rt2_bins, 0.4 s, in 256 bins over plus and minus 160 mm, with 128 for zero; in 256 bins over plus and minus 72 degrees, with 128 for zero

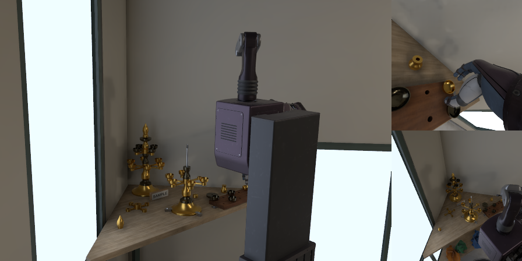R 420 -473 74, -1 0 -100, 71 -71 -1, 50, tips 12 8 104, 20 71 106, 5 70 106, -8 34 55, -18 33 50. Base. Camera -804 1033 704, 71 -68 -20, -69 -73 2

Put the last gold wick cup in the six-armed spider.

0 133 120 102 129 127 128 106 128 130 128 128 125 128 128 126 128 128 128 128 128 128 128 128 128 128
